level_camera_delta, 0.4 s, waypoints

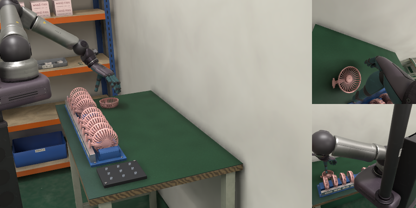R -264 537 1811, -2 100 -5, 96 0 -27, 96, tips 15 -12 123, 21 106 124, 4 106 125, -13 107 122, -28 105 102. Base. Camera 1408, -2 32 95, 100 5 0

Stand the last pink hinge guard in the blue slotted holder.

R502514518505505497500t500500500i500500500m500500500r500499500l500500500 B500500500
